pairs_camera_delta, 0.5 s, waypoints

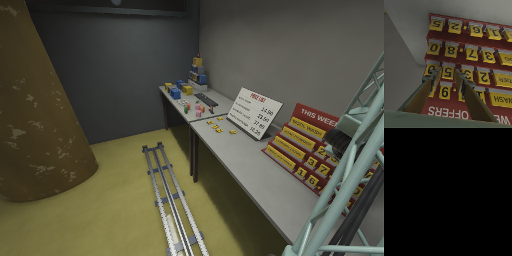R 719 175 668, 69 41 60, -41 -48 78, 44. Base. Head -23 32. Camera 689, 0 -85 -53

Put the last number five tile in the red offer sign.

position x=-45 y=-34 z=-44 rotation rx=+0.1 ry=+0.0 rz=+0.0 grip=+40 | base forward=+0 left=+0 turn_left=+0.0
